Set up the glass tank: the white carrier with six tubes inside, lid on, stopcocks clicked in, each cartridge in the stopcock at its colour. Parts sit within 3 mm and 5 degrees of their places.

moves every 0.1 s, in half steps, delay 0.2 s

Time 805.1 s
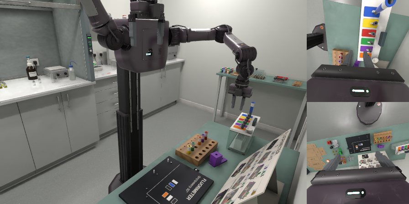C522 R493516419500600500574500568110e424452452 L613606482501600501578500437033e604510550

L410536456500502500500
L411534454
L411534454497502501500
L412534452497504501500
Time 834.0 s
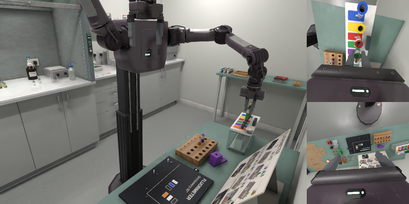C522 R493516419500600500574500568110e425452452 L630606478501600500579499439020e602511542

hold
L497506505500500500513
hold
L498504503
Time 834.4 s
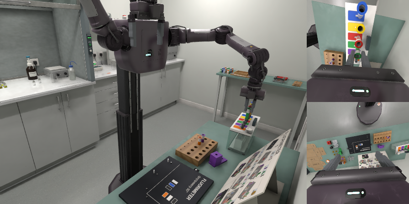C522 R493516419500600500574500568110e424452453 L630606478500600500579499439020e602511543

hold
hold
hold
hold
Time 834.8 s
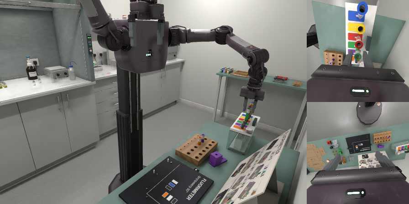C522 R493516419500600500574500568110e424452453 L630607478500600500579500439033e602511543

hold
hold
L499482502
L497464501
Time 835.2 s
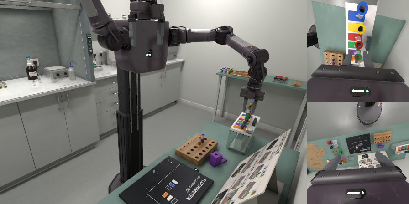C522 R493516419500600500574500568110e424452453 L629607478500600500579500439033e602511543

L492446502
L480440501
L453464498500502500500
L427500495e500496500
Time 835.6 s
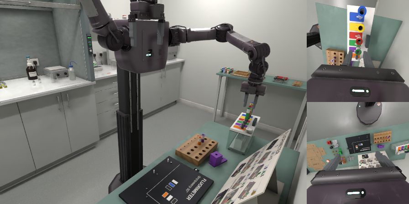C522 R493516419500600500574500568110e424452453 L628597478500600500579500439033e602506545

L414532492500504500500e500510493
L410550492500504500500e499518487
L410560492500504500500e499528483
L413562491
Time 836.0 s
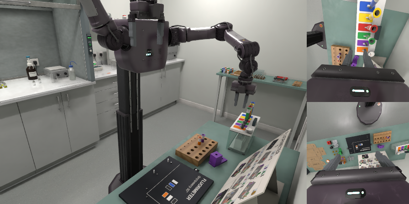C522 R493516420500600500574500568110e424452452 L613600477500600500578500437033e603506546

L413564491500504500500
L413566494
L414566492499504502500
L417568492499504502500
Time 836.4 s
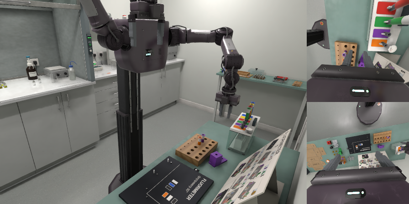C522 R493516419500600500574500568110e424452452 L591616474501600500576500435033e602515540

L421568494e480540454
L427566495500502500500
L449552498
L472534499500502500500
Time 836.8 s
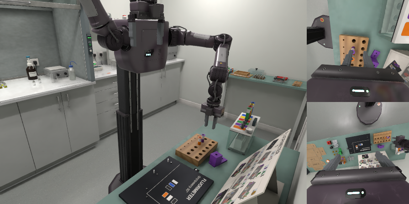C522 R493516419500600500574500568110e424452453 L574632472500600500575500433033e598524531

L490516501
L496504502
hold
hold
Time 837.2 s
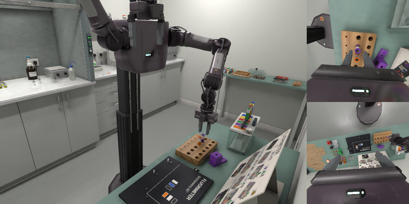C522 R493516419500600500574500568110e424452453 L570637471500600501574500433033e596528528

hold
hold
L501498503
L502498504
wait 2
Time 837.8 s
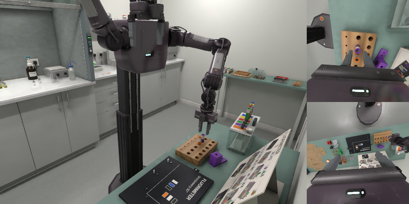C522 R493516419500600500574500568110e424452453 L570637471500600500574500433033e596528529

hold
L499512502
L499528502
L499534502
L499528502498500499478
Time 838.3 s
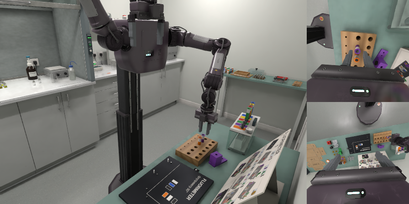C522 R493516419500600500574500568110e424452453 L570639471500600500574500433033e595529528

L501518503
L499508504
hold
hold
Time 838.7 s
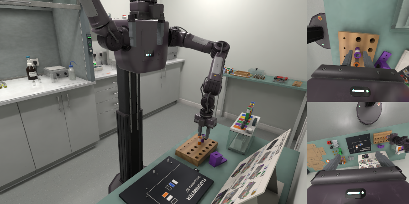C522 R493516419500600500574500568110e424452453 L571644471500600500574500433033e595532528

hold
hold
hold
L501484503
L501466503
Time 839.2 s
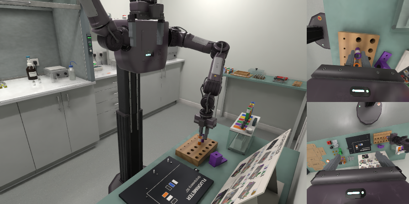C522 R493516419500600500574500568110e424452453 L570644471501600500574500433020e595532528

L499438502e509462504
L499416502
L501414503
L507424504
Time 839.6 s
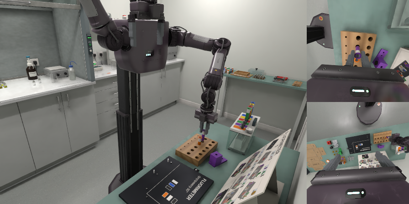C522 R493516419500600500574500568110e424452453 L571632471501600499574499433020e597525530

L535432501
L561438501502498501500
L582444503500496500500
L592450502500494500500
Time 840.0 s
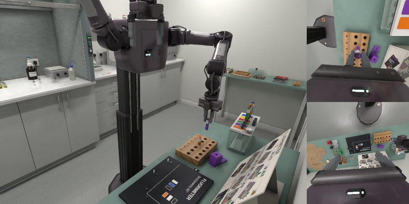C522 R493516419500600500574500568110e424452453 L576618471501600500574499433020e599518533

L592454502e505472518
L592456502500496500500e503472514
L593460501498496499500e500476507
L592462502500496500500e496474495
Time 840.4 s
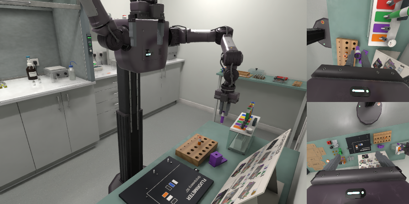C522 R493516419500600500574500568110e424452452 L598606472500600500577500436020e602510541

L592464502500494500500e493470486
L585472501e491482480
L562486500499498497500e493496478
L537498502
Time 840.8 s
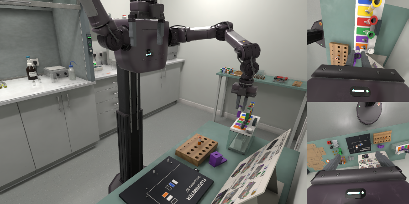C522 R493516419500600500574500568110e424452452 L619599471499600500579500438020e601505540

L515502503
L502500504500498500500
hold
hold
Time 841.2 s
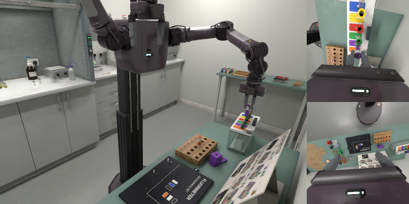C522 R493516419500600500574500568110e424452453 L624599472500600500579500439020e600505539

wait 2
L497500501
L496500502
L496500502
hold
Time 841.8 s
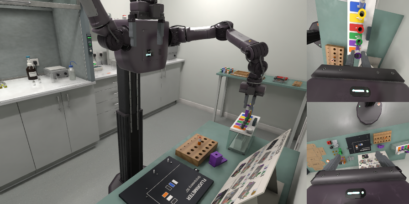C522 R493516419500600500574500568110e424452453 L624599471500600500580500439020e600505538

hold
L499514502
L499528502501502498500
L499526502
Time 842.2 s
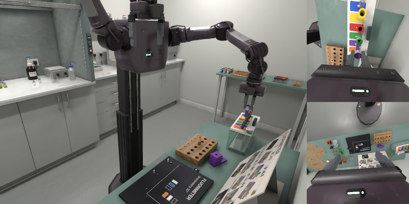C522 R493516419500600500574500568110e424452453 L624599471500600500580500439020e600505538

L497516501498500499500
L498516503
L498520503
L498526503
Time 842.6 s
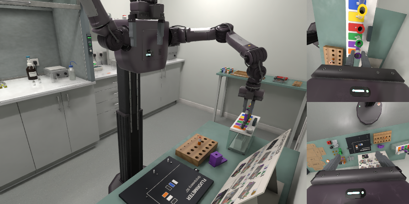C522 R493516419500600500574500568110e424452453 L624605471501600500579499439020e600508537

L498528503
L499526504
L499524504
L499516504
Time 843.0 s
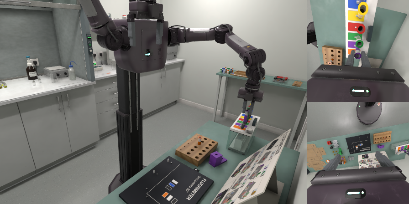C522 R492516420500600500574500568110e424452452 L624606471502600499579498439020e600509537

L498508506
L498506506
hold
hold
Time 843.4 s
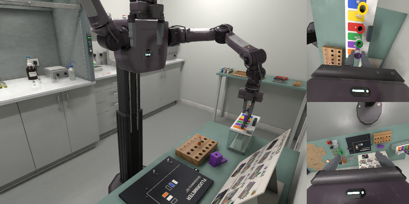C522 R493516419500600500574500568110e425452452 L624606471501600500579499439020e600509537

L498506506501500498513
hold
L499506504502500501500
hold
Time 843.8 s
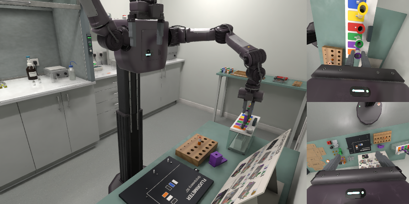C522 R493516419500600500574500568110e424452453 L624606471502600500579498439021e600509537

hold
hold
hold
L496496502
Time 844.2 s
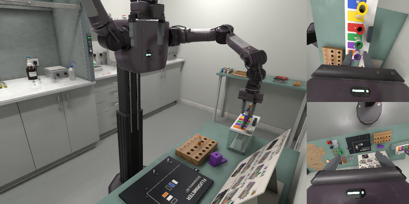C522 R493516419500600500574500568110e424452453 L624607471501600500579499439033e600509537

hold
L496496502
hold
hold
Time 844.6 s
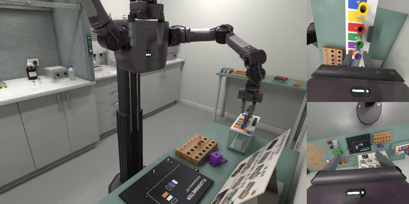C522 R493516419500600500574500568110e424452453 L624607471501600500579499439033e600509537

hold
L498482503
L498464503
L492446502
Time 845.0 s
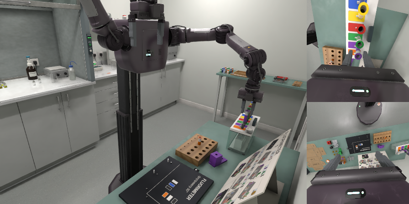C522 R493516419500600500574500568110e424452453 L624605471501600500579499439033e600508537

L479440499
L454466497500502500500e497480501
L427504495500504500500e498494496
L413532494
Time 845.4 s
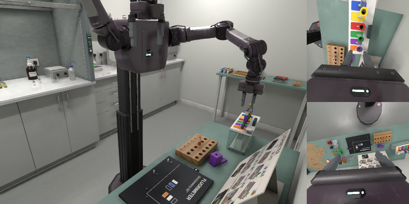C522 R493516419500600500574500568110e424452453 L619595471501600500579499439033e601503540

L409550493500504500500
L409560493
L410564492501504503500
L412564493
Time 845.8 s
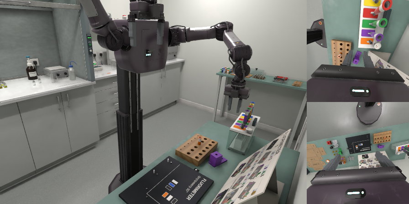C522 R493516419500600500574500568110e424452453 L602604469501600500577499437033e601506539

L413566494500504500500
L416566493
L418566494499504502500e480540458
L421568494e475542458
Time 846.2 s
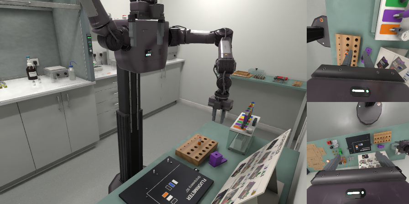C522 R493516419500600500574500568110e424452453 L581620467501600501575500434033e598517530

L428566496500502500500e472542458
L449552498
L471534500498502499500
L490516501
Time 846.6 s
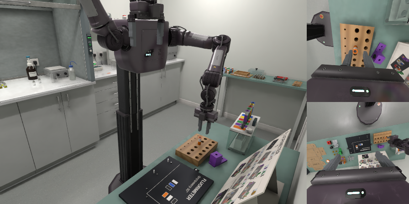C522 R493516419500600500574500568110e424452453 L566633465500600501574500433033e594523523

L498504503
hold
hold
hold
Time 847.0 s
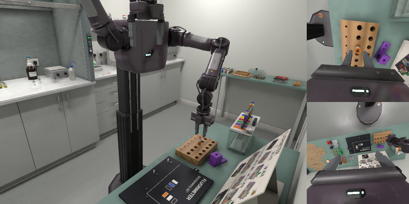C522 R493516419500600500574500568110e424452453 L564637465501600500574499433033e592527521

hold
L502498501
L503500502
hold
hold
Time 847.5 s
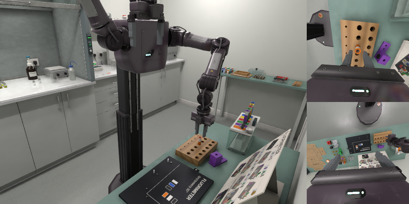C522 R493516419500600500574500568110e424452453 L564637465501600500574499433033e592527521

hold
L499512504
L499526504
L499530502
L500528500499500502478
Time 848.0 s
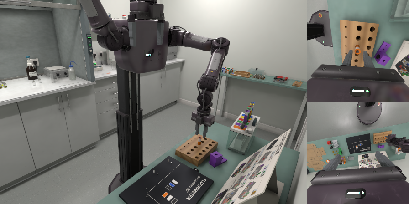C522 R493516419500600500574500568110e424452453 L564639465501600500574500433033e591529520

L501520503
L501508503500500500500
hold
hold
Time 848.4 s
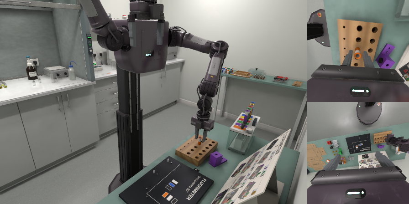C522 R493516419500600500574500568110e424452453 L565644465500600500574500433033e590531520

hold
hold
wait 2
L501484503
L501464503
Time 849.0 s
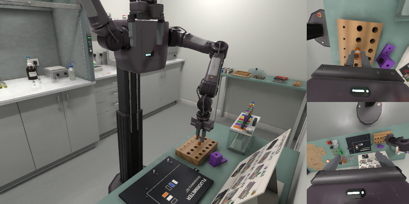C522 R493516419500600500574500568110e424452453 L565644465500600500574500433020e590531520

L498436503
L499416502e513450509
L502414504e512448508
L509424504
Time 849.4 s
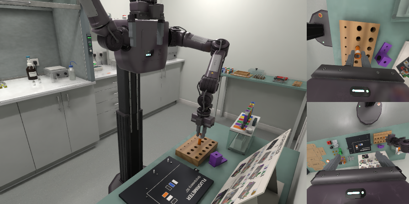C522 R493516419500600500574500568110e424452452 L565634465500600500574500433020e593524522

L537434502500498500500
L564438501500496500500
L582444503
L590450501500496500500
